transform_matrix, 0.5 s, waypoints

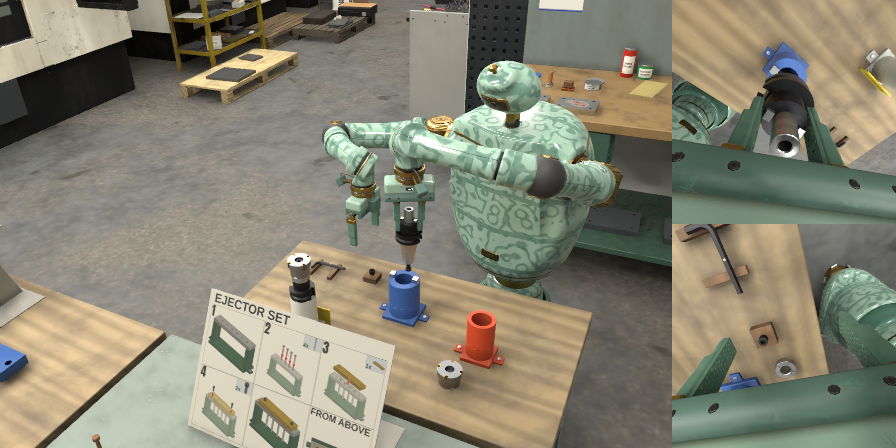R 434 -234 119, 0 0 -100, -97 -24 0, 110. L 522 2 274, 2 0 -100, 69 -72 1, 42. Base. Camera 1471 815 1035, -57 -64 -52, -72 69 -6
right matrix: 0.238 -0.971 0.001 0.434 -0.971 -0.238 -0.002 -0.234 0.002 -0.001 -1.000 0.119; gripper: 0.110
left matrix: 0.721 0.693 0.018 0.522 0.693 -0.721 0.001 0.002 0.014 0.012 -1.000 0.274; gripper: 0.042
base: 0.000 0.000 0.000

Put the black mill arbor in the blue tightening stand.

right matrix: 0.239 -0.971 0.002 0.433 -0.971 -0.239 -0.001 -0.233 0.002 -0.002 -1.000 0.120
left matrix: 0.795 0.606 0.019 0.522 0.606 -0.795 0.004 -0.011 0.017 0.008 -1.000 0.204; gripper: 0.032
